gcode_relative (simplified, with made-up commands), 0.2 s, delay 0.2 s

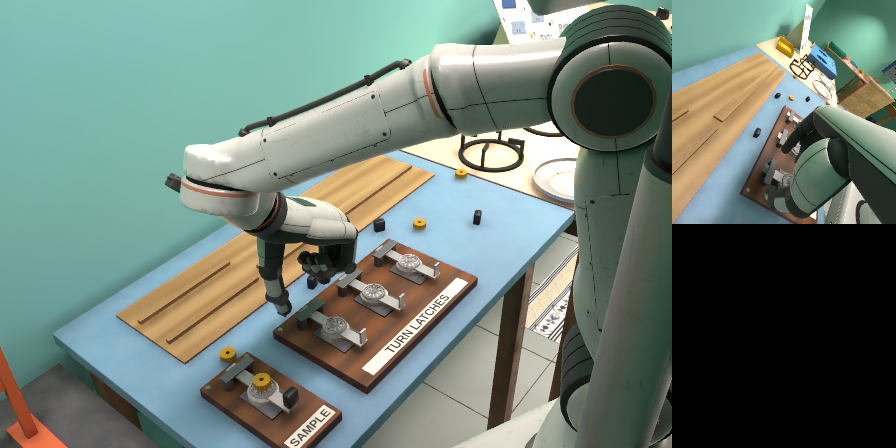R 439 217 85, 0 0 -100, 40 -92 0, 41, tips 21 23 176, 22 109 178, 9 62 105, -14 57 94, -30 55 85. Base. Camera -288 490 736, 75 -34 -57, -44 -90 -4

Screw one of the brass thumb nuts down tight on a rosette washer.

G91 G1 X-1.2 Y23.2 Z-1.6 A0.2 B0.2 C-1.6 S40.8
